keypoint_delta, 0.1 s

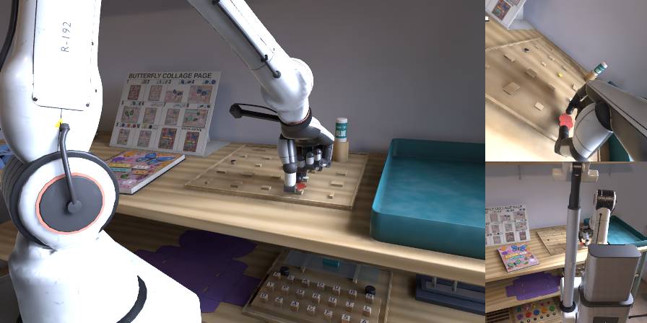R 114 331 801, 1 100 0, 40 -1 92, 17, tips 24 39 155, 24 92 157, 9 62 94, -14 58 84, -30 58 76. Base. Camera 353, -1 31 95, 100 4 0

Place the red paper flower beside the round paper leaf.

R479484505506500513494500485t500505499i500495498m500500497r499501497l500501498
